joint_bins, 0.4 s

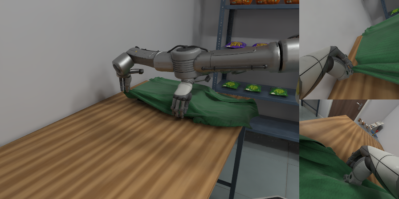R joints 62 21 -64 98 72 -60 -11, 561 142 18, 0 3 -100, -3 100 3, 33, tips 15 26 134, 25 75 135, 7 76 135, -11 76 132. L joints 76 31 -64 39 110 -45 -41, 892 157 79, 15 -17 -97, -64 73 -22, 0, tips 18 -46 133, 25 -62 135, 6 -62 135, -11 -57 131. Torso joints 659. Base. Camera 119 1051 475, 53 -76 -36, -82 -57 0

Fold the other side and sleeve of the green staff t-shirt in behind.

127 130 128 130 128 128 128 24 129 142 125 128 120 126 128 125 127 128 125 128 128 128 128 128 128 128 128 1 128 128 128 128 128 128 128 128 128 128 128 128 128 128 128 128
